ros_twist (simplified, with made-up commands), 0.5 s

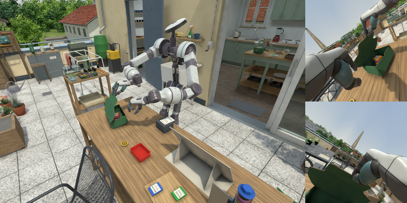R 823 41 285, 63 -17 -76, 73 -20 65, 0, tips 20 50 152, 29 63 154, 6 62 153. L 821 299 214, 24 -29 -93, -58 72 -37, 16, tips 21 -32 153, 23 -83 154, 9 -54 93. Base. Camera 1426 1260 934, -57 -66 -49, -75 66 -2

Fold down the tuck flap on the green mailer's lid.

right_twist: {linear: {x: 0.036, y: -0.009, z: -0.049}, angular: {x: 0.00, y: -0.04, z: 0.00}}
right_gripper: {position: 0.000}
right_thumb: {thumb_x: 0.000, thumb_y: 0.009, thumb_z: -0.002}
right_index: {index_x: 0.001, index_y: -0.006, index_z: -0.002}
right_middle: {middle_x: 0.000, middle_y: -0.005, middle_z: -0.002}
left_twist: {linear: {x: 0.000, y: 0.000, z: 0.000}, angular: {x: 0.00, y: 0.00, z: 0.00}}
left_gripper: {position: 0.016}
left_thumb: {thumb_x: 0.000, thumb_y: 0.000, thumb_z: 0.000}
left_index: {index_x: 0.000, index_y: 0.000, index_z: 0.000}
left_middle: {middle_x: 0.000, middle_y: 0.000, middle_z: 0.000}
cmd_vel: {linear: {x: 0.000, y: 0.000}, angular: {z: 0.000}}
